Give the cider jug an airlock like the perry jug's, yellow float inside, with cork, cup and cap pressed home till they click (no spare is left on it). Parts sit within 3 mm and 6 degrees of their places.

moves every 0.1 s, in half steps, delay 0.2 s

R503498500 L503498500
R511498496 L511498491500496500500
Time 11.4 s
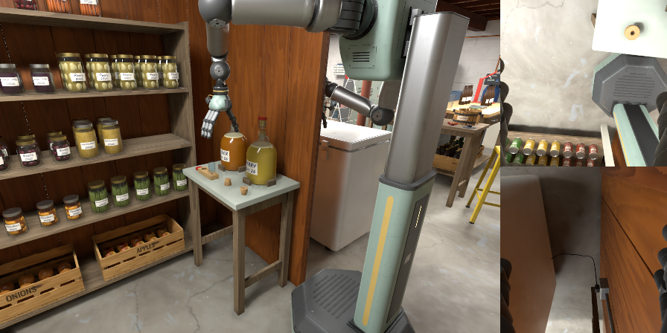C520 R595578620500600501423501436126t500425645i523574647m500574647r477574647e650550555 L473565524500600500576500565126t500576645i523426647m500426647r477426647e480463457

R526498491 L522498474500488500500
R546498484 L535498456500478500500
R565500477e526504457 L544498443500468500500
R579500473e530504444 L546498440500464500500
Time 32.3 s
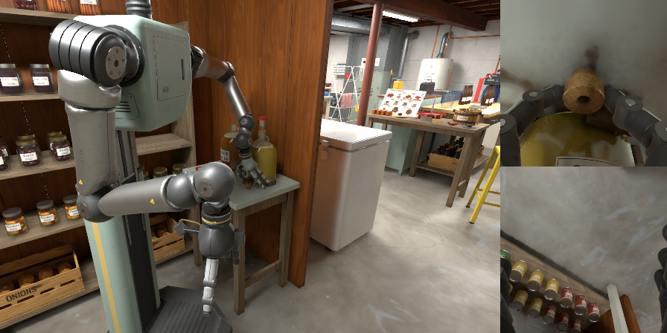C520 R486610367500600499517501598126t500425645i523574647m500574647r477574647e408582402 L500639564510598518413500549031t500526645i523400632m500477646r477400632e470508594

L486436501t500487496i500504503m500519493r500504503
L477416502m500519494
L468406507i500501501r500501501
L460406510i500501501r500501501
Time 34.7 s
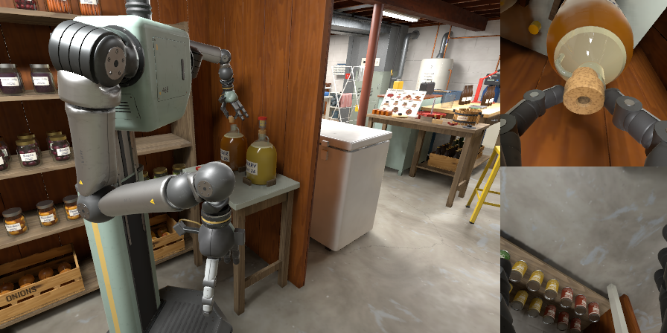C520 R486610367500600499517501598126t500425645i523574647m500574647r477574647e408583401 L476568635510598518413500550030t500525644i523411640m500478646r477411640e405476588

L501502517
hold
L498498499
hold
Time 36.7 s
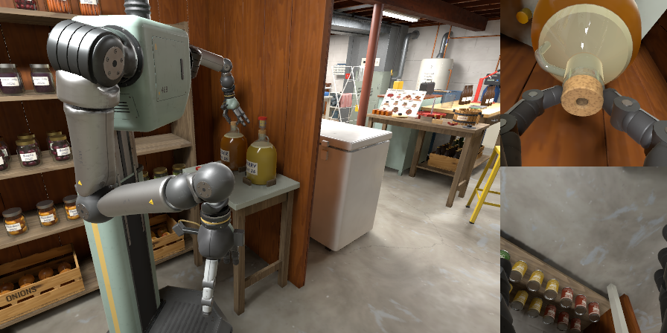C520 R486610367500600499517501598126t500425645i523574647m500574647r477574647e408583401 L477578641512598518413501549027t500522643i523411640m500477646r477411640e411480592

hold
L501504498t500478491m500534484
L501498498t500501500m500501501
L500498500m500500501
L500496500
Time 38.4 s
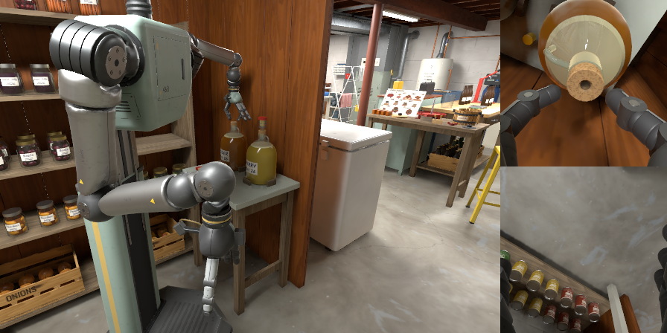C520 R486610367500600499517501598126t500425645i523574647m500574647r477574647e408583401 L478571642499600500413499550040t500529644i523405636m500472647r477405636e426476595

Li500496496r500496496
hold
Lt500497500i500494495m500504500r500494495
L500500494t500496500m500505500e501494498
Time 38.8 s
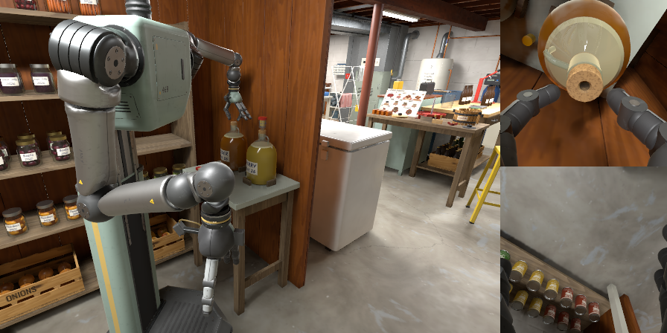C520 R486610367500600499517501598126t500425645i523574647m500574647r477574647e408583401 L478571642499600500413499550041t500530645i523403634m500472647r477403634e426476595

L500500494500500497500t500496500m500505500e501492498
Lt500496500m500505500
Lt500496500m500505500
Lt500496500m500505500
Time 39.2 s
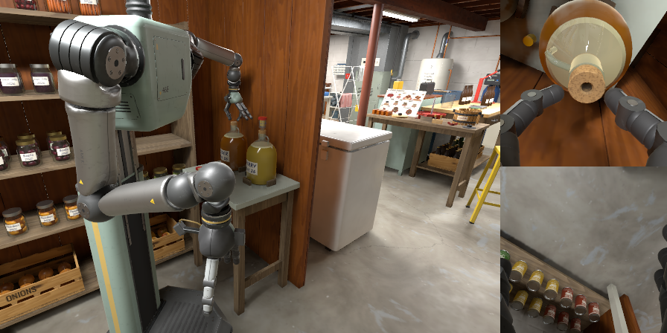C520 R486610367500600499517501598126t500425645i523574647m500574647r477574647e408583401 L478572641500600500413500550034t500527645i523399630m500476647r477399630e426475595

Lt500496500m500505500
Lt500496500m500505500
Lt500496500m500505500
Lt500496500m500505500
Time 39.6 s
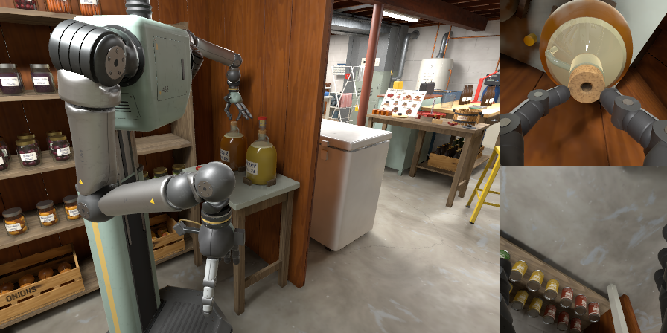C520 R486610367500600499517501598126t500425645i523574647m500574647r477574647e408582401 L478572641500600500413500550024t500523645i523398629m500481647r477398629e425474595

Lt500496501m500505500
Lt500496501m500505500
Lt500496500
L498498496500498500500t500494500
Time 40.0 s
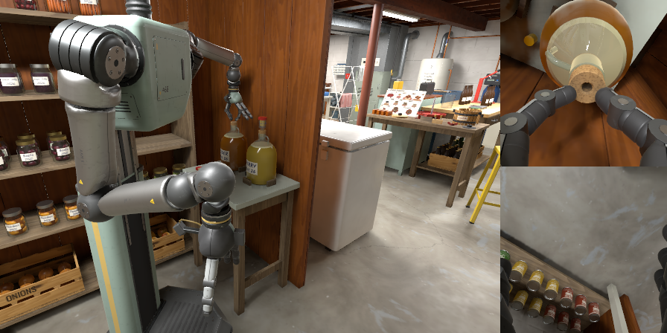C520 R486610367500600499517501598126t500425645i523574647m500574647r477574647e408582401 L478572641500600500413500550015t500519645i523398629m500487647r477398629e425474595

Lt500497499m500504499
L497498497t500491496i500502502m500513494r500502502
Lt500498500i500500499m500499500r500500499
Lt500499501m500497501
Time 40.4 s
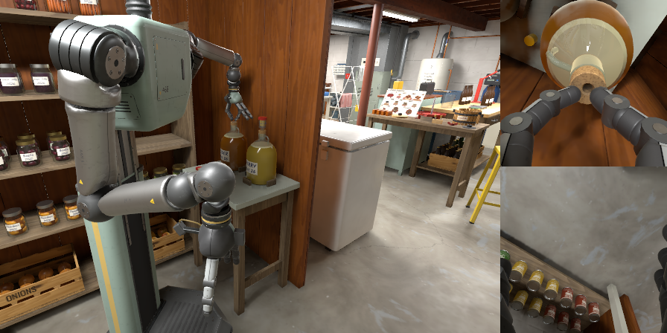C520 R486610367500600499517501598126t500425645i523574647m500574647r477574647e408582401 L478572641500600500413500549006t500514645i523398629m500490647r477398629e425474595

hold
Li500496496r500496496
Li500496496r500496496
L498500499i500496496r500496496
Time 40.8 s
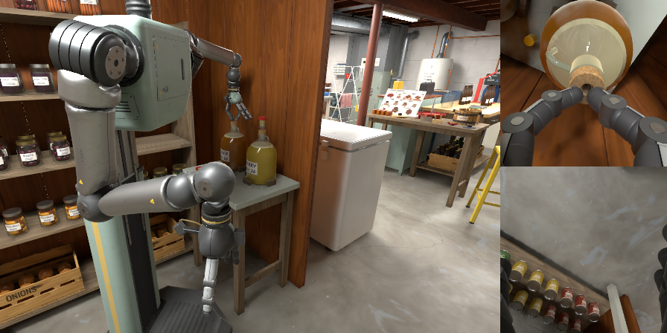C520 R486610367500600499517501598126t500425645i523574647m500574647r477574647e408582401 L478572641500600500413500549003t500512645i523401632m500491646r477401632e425474595

L498504499502502501500m500499500
L498508499
L498512499
L498516499i500496496r500496496
L500524497
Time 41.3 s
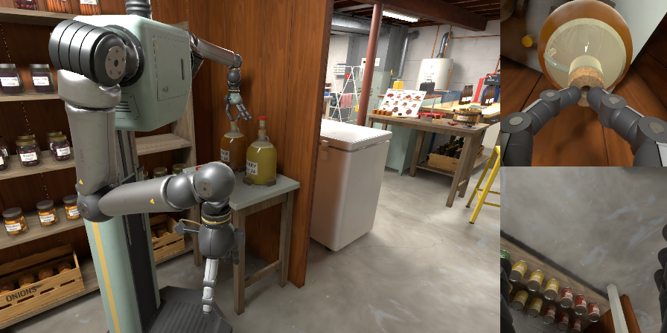C520 R486610367500600499517501598126t500425645i523574647m500574647r477574647e408582401 L478573641499600500413499550004t500512645i523401633m500490646r477401633e426475595

L501530498
L501534498m500499501
L501538498t500496499i500497497m500508497r500497497
L501540498t500490496i500499500m500518492r500499500
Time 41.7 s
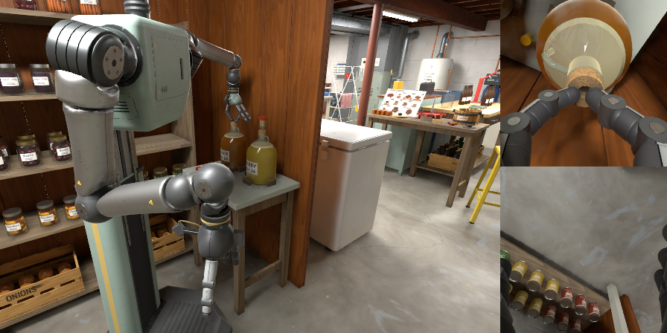C520 R486611366500600499517501598126t500425645i523574647m500574647r477574647e408582401 L478573641500600502413499549004t500511644i523402633m500489646r477402633e426475595

L503542497t500482492i500502502m500529485r500502502
Lt500480489i500504503m500531479r500504503
Lt500480490i500506505m500532478r500506505
Li500506505m500532478r500506505
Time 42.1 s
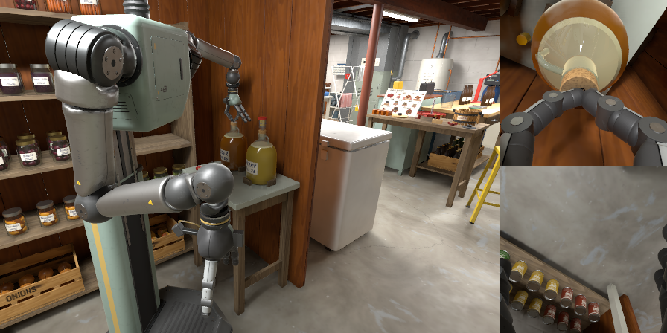C520 R486611367500600499517501598126t500425645i523574647m500574647r477574647e408582401 L476574642499600502413498549000t500507640i523403634m500494644r477403634e426475595

Lt500479489i500506504m500533476r500506504
L511532493t500478488m500535475
L510520495
L510506495
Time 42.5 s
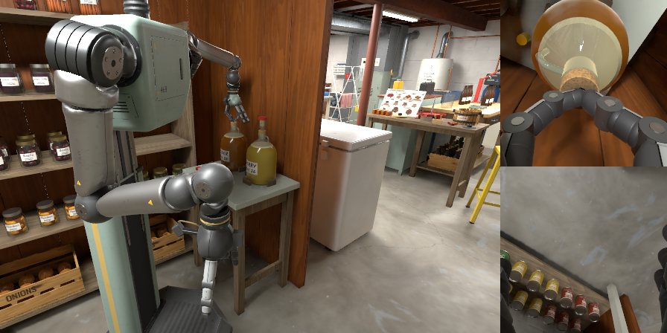C520 R486611366500600499517501598126t500425645i523574647m500574647r477574647e408582401 L476574642499600502413498549000t500506640i523411640m500495643r477411640e426476595

L508494494
L507486495t500479489m500532477
Lt500482490m500530479
Lt500485492m500527483
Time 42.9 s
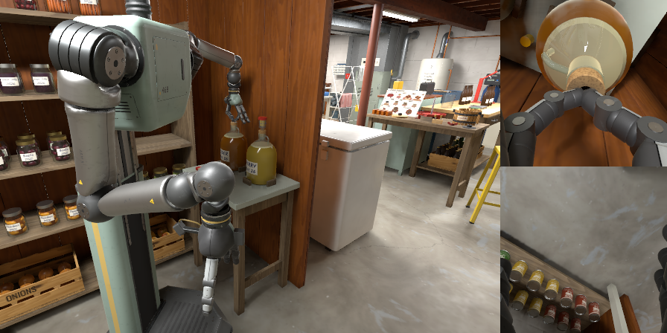C520 R486610367500600499518501598126t500425645i523574647m500574647r477574647e408583401 L478574641499600500413499550000t500505641i523416643m500495644r477416643e427475595

L495496496t500487494m500523486
Lt500489496m500520489
Lt500490496m500518490
Lt500506503i500480485m500495503r500480485
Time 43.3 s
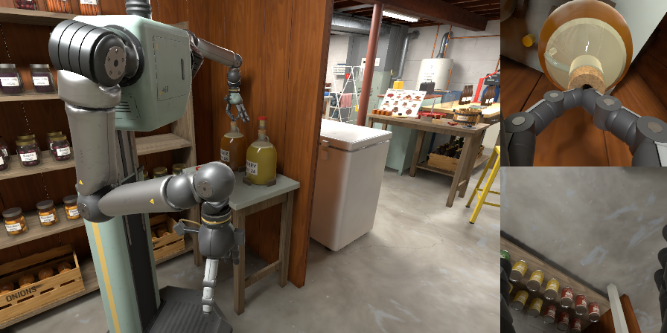C520 R486610367500600499517501598126t500425645i523574647m500574647r477574647e408583401 L478573641499600500413499550000t500506642i523416643m500495644r477416643e426474595

L497492497t500511502m500490502
L497482495t500514502m500487502
L490482487t500514501i500493494m500487501r500493494e494476492
L481490470t500513501i500498498m500488501r500498498e480470486
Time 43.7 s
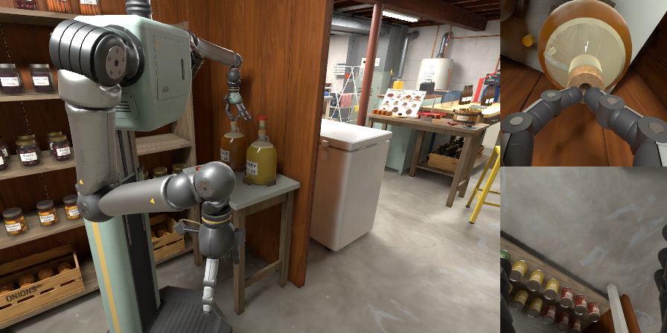C520 R486610367500600499517501598126t500425645i523574647m500574647r477574647e408583401 L478571641500600500413499550009t500514644i523399631m500487646r477399631e425474595

L469504453t500513500m500488500
L460522436t500513500m500488500
R498498499 L456538428t500512500m500489499
L456550428t500512500m500489499
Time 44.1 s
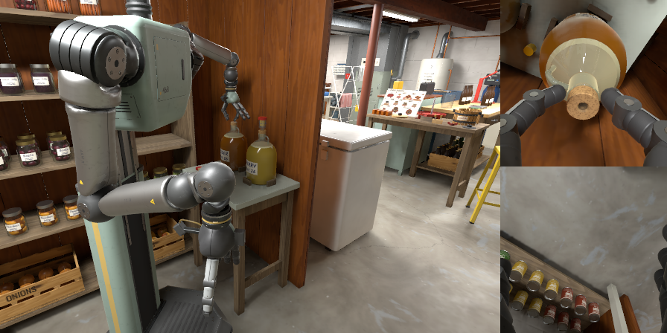C520 R486610367500600499517501598126t500425645i523574647m500574647r477574647e408583401 L472572632500600501413499550037t500528645i523398629m500473647r477398629e417469591

L456560431t500510500m500491500
L461566435m500494500
L464570438
L463572442e477528499
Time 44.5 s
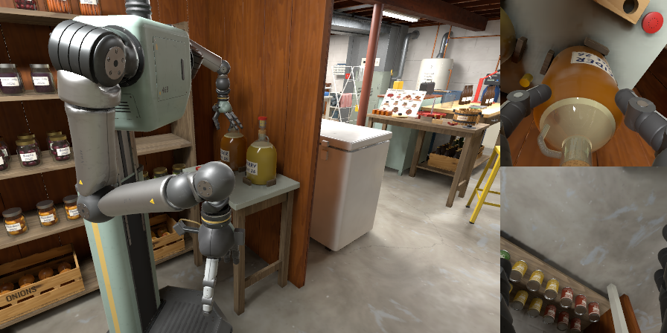C520 R486610367500600499517501598126t500425645i523574647m500574647r477574647e408583401 L464583619500600501413499549058t500539645i523397629m500463647r477397629e410470589

L465574446
L468578449
L468576451
L471570457e499532507
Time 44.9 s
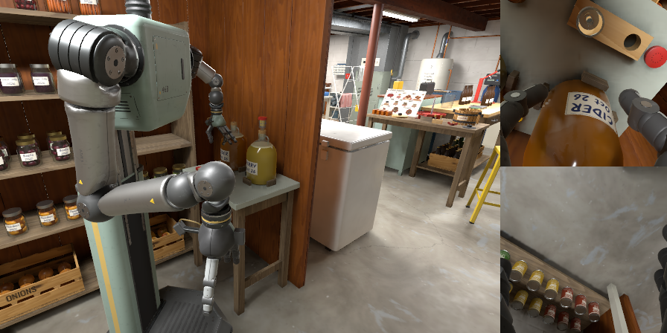C520 R486610367500600499517501598126t500425645i523574647m500574647r477574647e408582401 L456600607499600500413499549062t500541645i523397629m500461647r477397629e405475588

L477558465e498534506
L482540474498500499500e497522503
L489522485
L495508493
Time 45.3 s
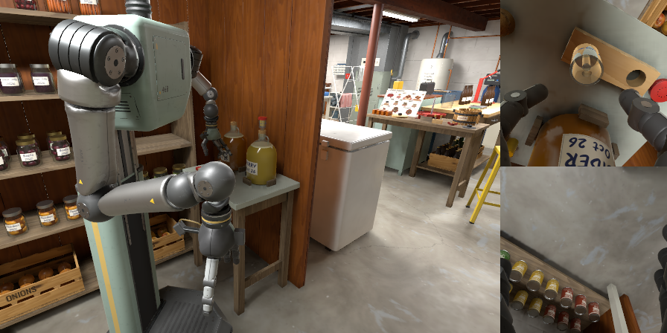C520 R486610367500600499517501598126t500425645i523574647m500574647r477574647e408582401 L450614598499600500413499549062t500541645i523397629m500461647r477397629e405482590

hold
hold
L499508502t500498500m500502500
L497518503t500495500m500505500
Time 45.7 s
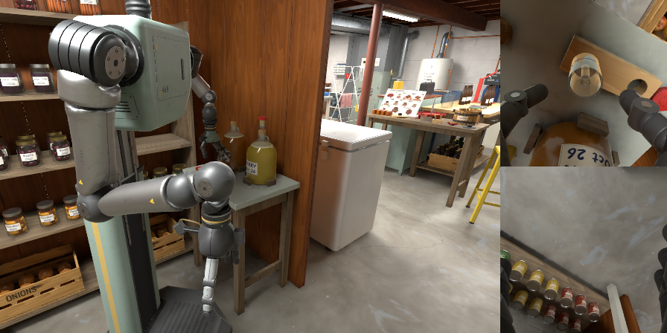C520 R486610367500600499517501598126t500425645i523574647m500574647r477574647e408583401 L450616597500600500413500549062t500541645i523397629m500461647r477397629e406484590

L500528503
L500534503t500495500m500505500
L500534503t500495500m500505500
L500530500t500495500m500505500
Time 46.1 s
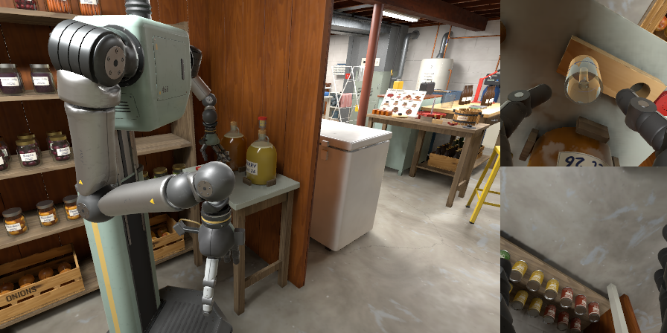C520 R486610367500600499517501598126t500425645i523574647m500574647r477574647e408583401 L449621598500600500413500549055t500538645i523397629m500465647r477397629e408486592

L501520498t500495500m500505500
L498512499t500495500m500505500
Lt500495500m500505500
Lt500495500m500505500
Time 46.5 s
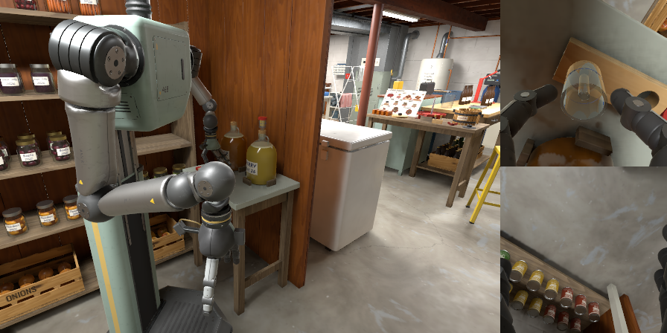C520 R486610367500600499517501598126t500425645i523574647m500574647r477574647e408583401 L449627599500600500413500549045t500533645i523397629m500470647r477397629e411490593

Lt500495500m500505500
Lt500495500m500505500
Lt500495500m500502500
Lt500497499i500501501m500506498r500501501
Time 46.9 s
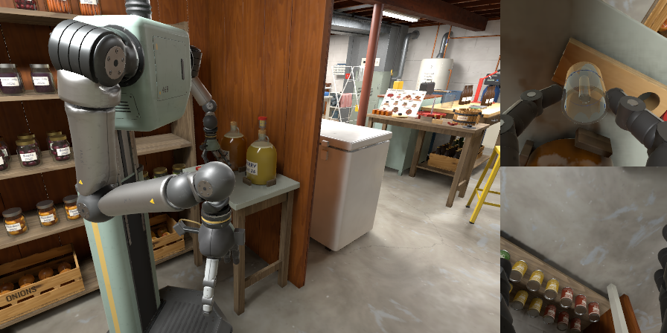C520 R486610367500600499517501598126t500425645i523574647m500574647r477574647e408583401 L449628599500600500413500549035t500528645i523397629m500475647r477397629e412491594

L498496499t500493498i500505504m500513496r500505504
L498480499t500489496i500506505m500520493r500506505e487494494
L498458499t500488496i500506505m500520493r500506505
L499430502t500487496i500506505m500520493r500506505
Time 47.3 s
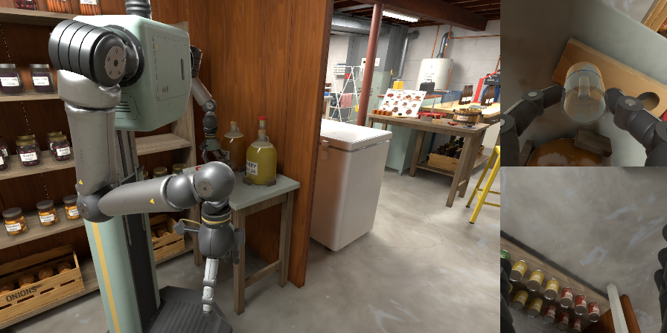C520 R486610367500600499517501598126t500425645i523574647m500574647r477574647e408583401 L449627599500600500413500550032t500526645i523400631m500476646r477400631e411490594

L502410507i500506505r500506505
L508402515500498500500i500507505r500507505e471446475
L513398525i500507504r500507504e474450475
L520398533500496500500e484452479
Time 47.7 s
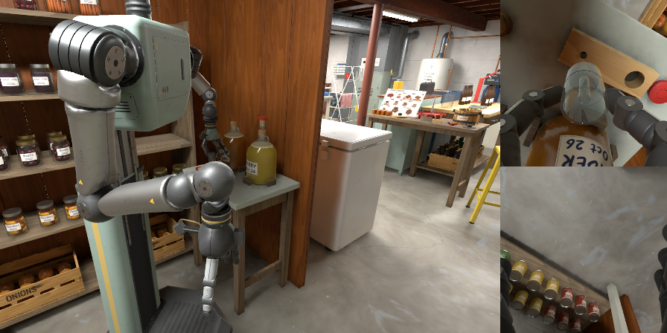C520 R486610367500600499517501598126t500425645i523574647m500574647r477574647e408583401 L451608600500600500413500549031t500526645i523407637m500477646r477407637e404479589

L523400538i500505503r500505503e496456483
L525402542500496500500i500507504r500507504e503460487
L526404546e508464491
L529408549500496500500e517468496
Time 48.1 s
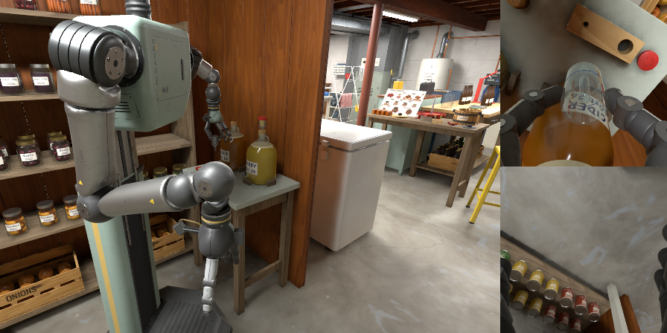C520 R486610367500600499517501598126t500425645i523574647m500574647r477574647e408583401 L455589607500600500412500547031t500526645i523413641m500477646r477413641e401471585

L531410550e526472501
L535414554500496500500i500502501r500502501
L537416558500496500500
L540426564
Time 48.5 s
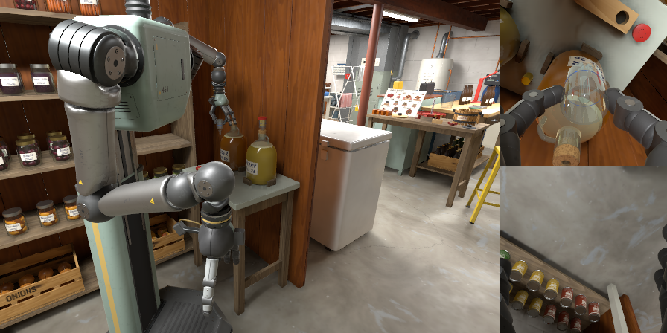C520 R486610367500600499517501598126t500425645i523574647m500574647r477574647e408583401 L462569618500600500411500545031t500526645i523419644m500477646r477419644e404464584

L545436567500498500500
L545458570500496500500
L545482567
L534500553
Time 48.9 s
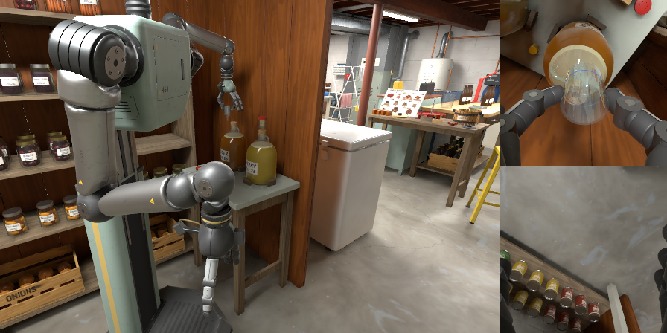C520 R486610367500600499517501598126t500425645i523574647m500574647r477574647e408583401 L471554633500600500410501543031t500526645i523420644m500477646r477420644e415459586

L521510534
L508506515
hold
L497496497503498500500
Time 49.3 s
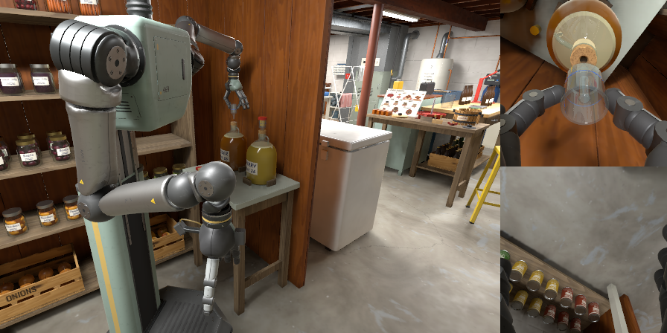C520 R486610367500600499517501598126t500425645i523574647m500574647r477574647e408583401 L478555643500600499409500543031t500526645i523420644m500477646r477420644e428461591

hold
L498498499500500500500
hold
hold
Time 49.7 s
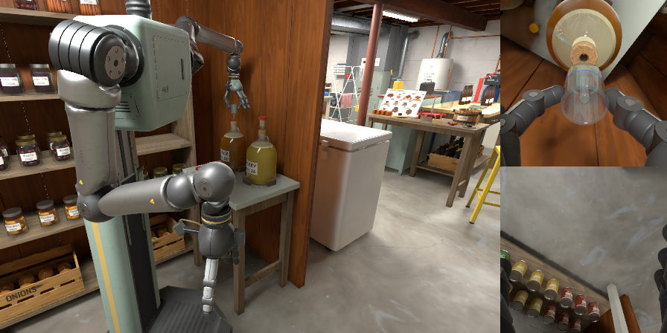C520 R486610367500600499517501598126t500425645i523574647m500574647r477574647e408583401 L478555643500600500409500542031t500526645i523420644m500477646r477420644e428462591

L498504496499500502500t500484495m500525491
L497510495t500473489i500499499m500539480r500499499
L497512495497500500500t500466483i500500499m500548470r500500499
L497512495497500500500i500501500r500501500
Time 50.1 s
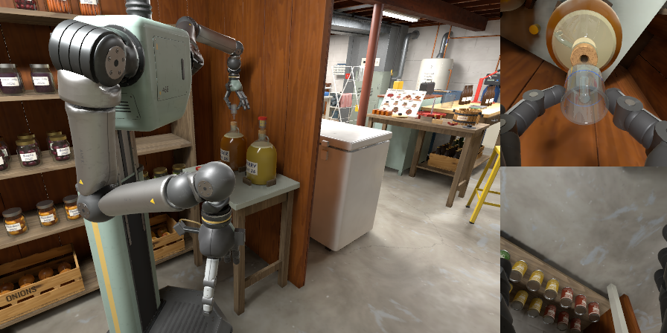C520 R486610367500600499517501598126t500425645i523574647m500574647r477574647e408583401 L478556643499600499409500542031t500526645i523420645m500477646r477420645e429462591

L498512496m500548470
L498514499t500467484i500502501r500502501
L497520497m500549469
L497524497
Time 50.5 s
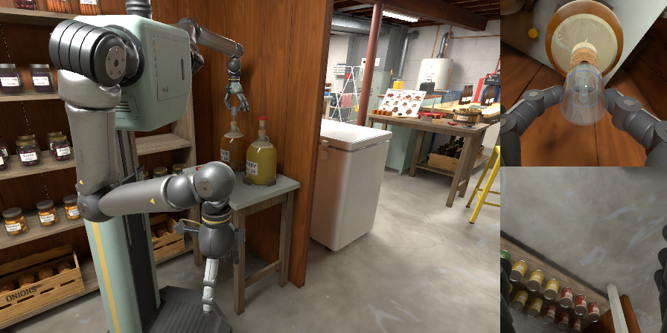C520 R486610367500600499517501598126t500425645i523574647m500574647r477574647e408583401 L478559643499600498409500542029t500524644i523421644m500477646r477421644e430463592

L498526499
L498526499
L498524499
L498526499
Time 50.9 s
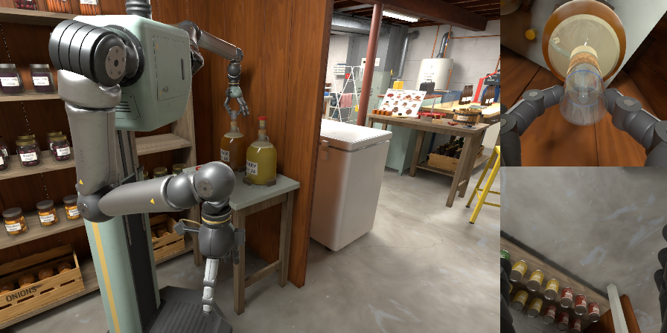C520 R486610367500600499517501598126t500425645i523574647m500574647r477574647e408583401 L478565643499600498409500542029t500524644i523422645m500477646r477422645e430466593

L500526500
hold
hold
L500512500
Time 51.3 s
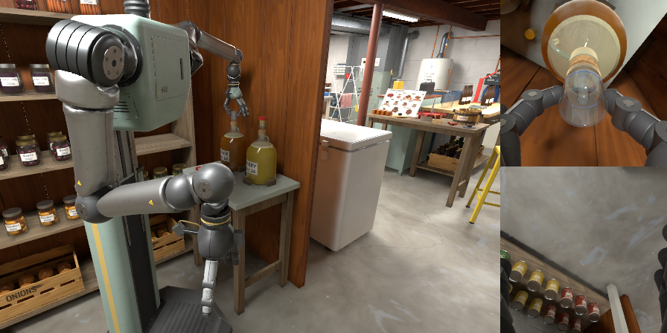C520 R486610366500600499517501598126t500425645i523574647m500574647r477574647e408582401 L478565642500600499409500542029t500524643i523422645m500477646r477422645e430467593

L500502500
L502498501
L502494501
L500494500
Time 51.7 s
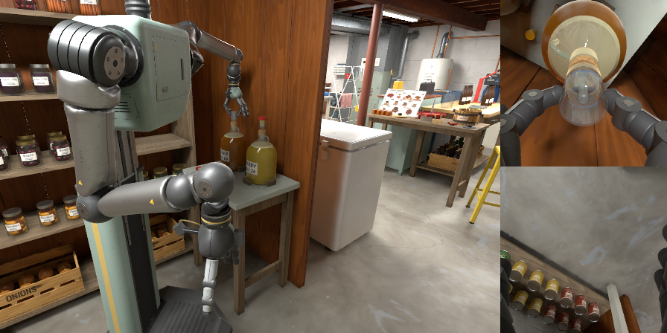C520 R486610367500600499517501598126t500425645i523574647m500574647r477574647e408583401 L478565642499600498409500542029t500524644i523422645m500477646r477422645e430466593

hold
hold
L499494502
L499492502
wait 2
L500494500t500482494m500528489
L500496500t500499500m500501500
Lt500501500m500499500
hold
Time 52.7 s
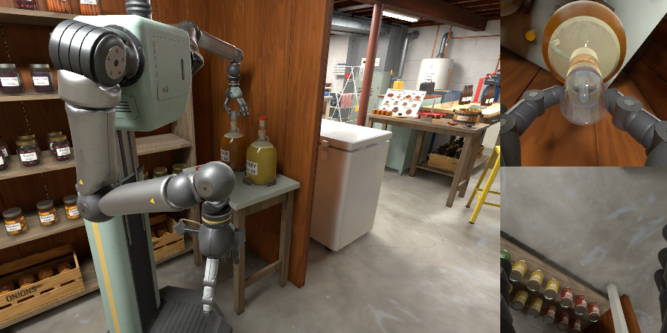C520 R486610367500600499517501598126t500425645i523574647m500574647r477574647e408583401 L478565642499600498409500542030t500525644i523422645m500477646r477422645e430466593

Lt500500499
L500498500t500500499m500500499
Lt500504500i500498499m500496500r500498499
Lt500509500i500488494m500491500r500488494
Lt500510500i500486492r500486492
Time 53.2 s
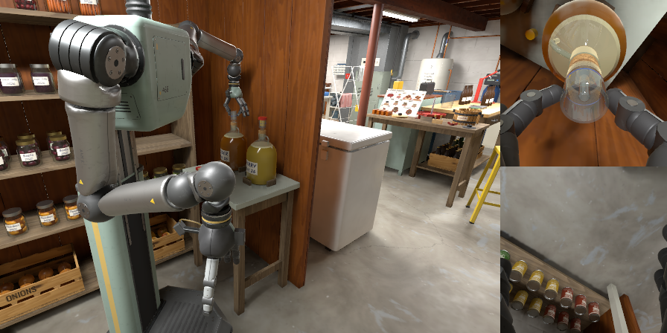C520 R486610367500600499517501598126t500425645i523574647m500574647r477574647e408583401 L478565643499600498409500542035t500527644i523422645m500475646r477422645e430466593

Lt500506500i500486492m500495500r500486492
Lt500502501i500488492r500488492
Lt500505503i500495497m500494502r500495497
Lt500518505i500506504m500481504r500506504
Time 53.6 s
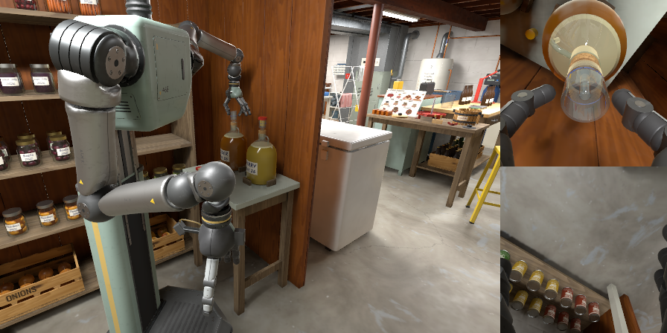C520 R486610367500600499517501598126t500425645i523574647m500574647r477574647e408583401 L478565643499600498409500542050t500535644i523410638m500467646r477410638e430466593

Lt500532502i500517510m500470502r500517510
Lt500531500i500521511m500470499r500521511
Lt500526496m500476496
Lm500486497
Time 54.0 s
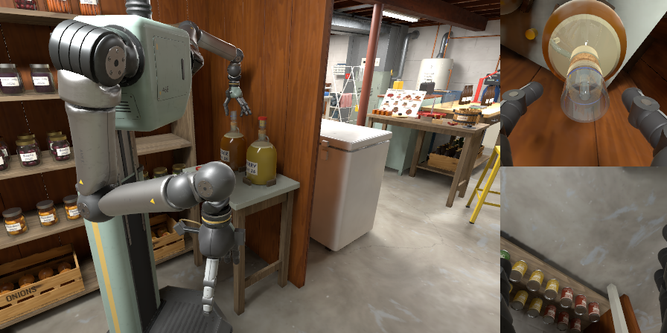C520 R486610367500600499517501598126t500425645i523574647m500574647r477574647e408583401 L478565643499600498409500542081t500549649i523411639m500450650r477411639e430466593

hold
hold
L497482497t500498499i500503500m500502500r500503500
L497464497500496500500t500492500i500506500m500506500r500506500
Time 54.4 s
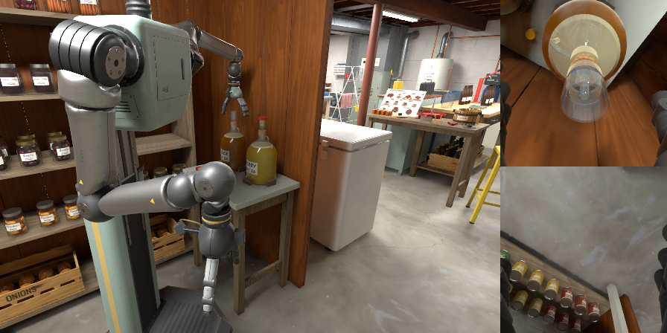C520 R486610367500600499517501598126t500425645i523574647m500574647r477574647e408583401 L478565643499600498409500542126t500573646i523425646m500427647r477425646e430466593

L493454489500486500500t500488500i500509500m500509500r500509500
L491454479502476501500t500489500i500510500m500510500r500510500e487470484
L493468465502472501500t500492500i500510500m500510500r500510500e479474485
L498488456502470501500t500494500i500510500m500511500r500510500
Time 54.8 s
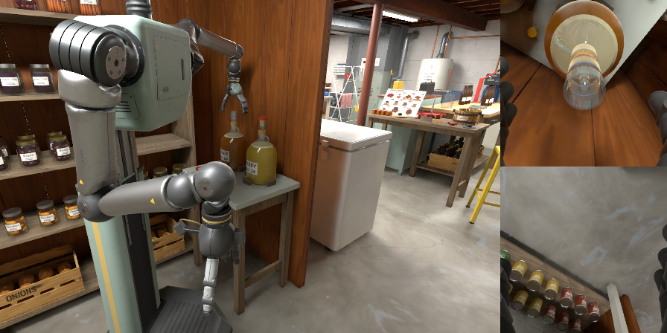C520 R486610367500600499517501598126t500425645i523574647m500574647r477574647e408583401 L478557641499600498406500535113t500565645i523433647m500434647r477433647e428461591

L506512456502468501500t500495500i500511500m500511500r500511500
L515528461502466501500t500495500i500511500m500511500r500511500
L524536468503464500500t500494499i500512500m500511500r500512500
L529536475504464501500t500493499i500512500m500511500r500512500
